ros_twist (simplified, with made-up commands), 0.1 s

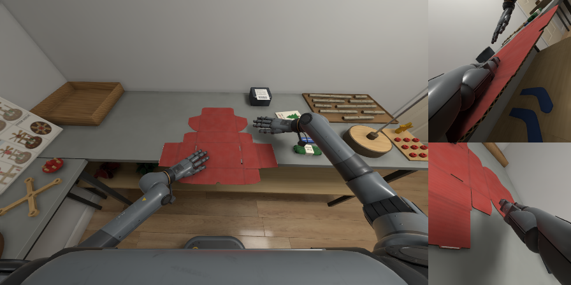R 631 -298 799, 26 9 -96, 51 83 22, 28, tips 58 103 74, 33 143 97, 6 153 101, -22 144 97. L 454 97 728, 36 -30 -88, -60 65 -46, 28, tips 58 -103 74, 33 -142 97, 6 -153 101, -22 -143 99. Base. Head 0 52. Camera 124 1 1369, 62 0 -78, 0 -100 0

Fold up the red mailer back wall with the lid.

right_twist: {linear: {x: 0.132, y: -0.014, z: -0.089}, angular: {x: -0.10, y: -0.09, z: 0.09}}
right_gripper: {position: 0.028}
right_thumb: {thumb_x: 0.000, thumb_y: 0.000, thumb_z: 0.000}
right_index: {index_x: 0.000, index_y: 0.000, index_z: 0.000}
right_middle: {middle_x: 0.000, middle_y: 0.000, middle_z: 0.000}
right_ring: {ring_x: 0.000, ring_y: 0.000, ring_z: 0.000}
left_twist: {linear: {x: 0.029, y: -0.011, z: -0.022}, angular: {x: -0.13, y: -0.51, z: -0.02}}
left_gripper: {position: 0.027}
left_thumb: {thumb_x: -0.006, thumb_y: -0.011, thumb_z: 0.001}
left_index: {index_x: 0.000, index_y: 0.000, index_z: 0.000}
left_middle: {middle_x: 0.000, middle_y: 0.000, middle_z: 0.000}
left_ring: {ring_x: 0.000, ring_y: 0.000, ring_z: 0.000}
cmd_vel: {linear: {x: 0.000, y: 0.000}, angular: {z: 0.00}}
head: {pan: 0.00, tilt: 0.00}
